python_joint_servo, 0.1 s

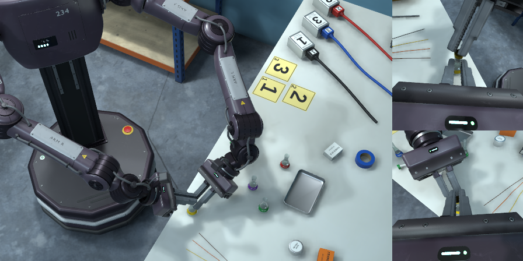R joints 81 -3 -106 44 -20 27 74, 637 211 84, 15 81 -57, 99 -17 1, 6. L joints 68 45 -82 55 -51 42 30, 633 225 43, 21 -79 -58, -97 -26 0, 12. Torso joints 688. Camera 1343 -43 1527, -52 20 -83, 37 93 -1
right.servo_j([1.409, -0.054, -1.846, 0.771, -0.351, 0.472, 1.294])
right.gripper.move(0.006)
left.servo_j([1.194, 0.792, -1.426, 0.952, -0.882, 0.731, 0.526])
left.gripper.move(0.012)
torso.move(0.688)

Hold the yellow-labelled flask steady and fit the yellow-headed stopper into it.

right.servo_j([1.408, -0.066, -1.857, 0.757, -0.368, 0.474, 1.297])
right.gripper.move(0.008)
left.servo_j([1.197, 0.790, -1.429, 0.947, -0.885, 0.739, 0.524])
left.gripper.move(0.000)
